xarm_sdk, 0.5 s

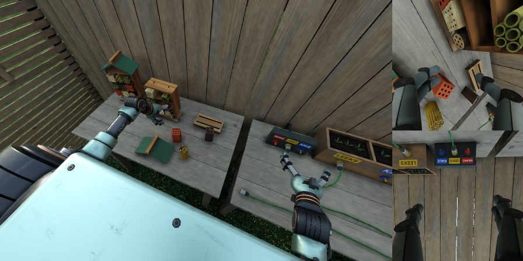R 478 -265 297, 96 -8 -28, 6 100 -7, 126, tips 0 -75 146, 12 74 147, -12 74 147. L 557 413 170, 52 -18 -84, 73 -41 54, 66, tips 0 42 145, 12 -41 147, -12 -41 147. Base. Camera 117 30 841, 52 22 -83, 40 -92 0
right.set_servo_cartesian([478.1, -265.0, 297.0, -165.9, 73.5, -169.9])
right.set_gripper_position(850)
right.move_thumb(0.0, -74.9, 145.6)
right.move_index(11.5, 73.7, 146.7)
right.move_middle(-11.5, 73.7, 146.7)
left.set_servo_cartesian([556.9, 413.0, 170.4, 147.1, -4.6, 63.8])
left.set_gripper_position(444)
left.move_thumb(0.0, 42.3, 145.4)
left.move_index(11.5, -40.7, 146.8)
left.move_middle(-11.5, -40.7, 146.5)
base.move(0.0, 0.0, 0.0)

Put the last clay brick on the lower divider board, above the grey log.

right.set_servo_cartesian([478.4, -265.0, 296.8, -165.8, 73.5, -169.9])
right.move_index(11.5, 73.6, 146.8)
right.move_middle(-11.5, 73.6, 146.8)
left.set_servo_cartesian([526.9, 380.1, 142.8, 168.3, 26.1, 100.2])
left.set_gripper_position(449)
left.move_thumb(0.0, 42.4, 145.3)
left.move_index(11.5, -40.6, 146.8)
left.move_middle(-11.5, -41.1, 146.5)
base.move(0.1, 0.0, 0.0)
